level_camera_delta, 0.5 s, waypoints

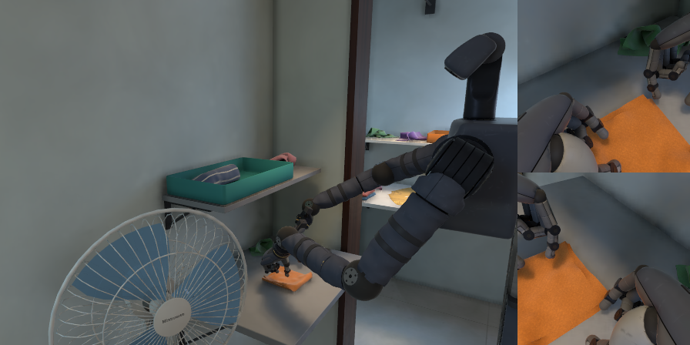R 128 626 1340, 13 88 -46, -99 15 2, 20, tips 15 22 124, 15 71 126, 6 43 74, -10 40 66, -22 39 60. L 77 612 1217, 30 92 27, 75 -5 -66, 16, tips 15 -25 124, 15 -69 125, 6 -44 74, -10 -40 66, -21 -39 59. Base. Camera 1419, 0 21 98, 100 0 0

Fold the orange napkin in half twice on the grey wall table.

R500500500500500500499t500500500i499500499m500500500r500500500l500500500 L507499503501502497504t500502500i500498500m500500500r500500500l500500500 B500500500
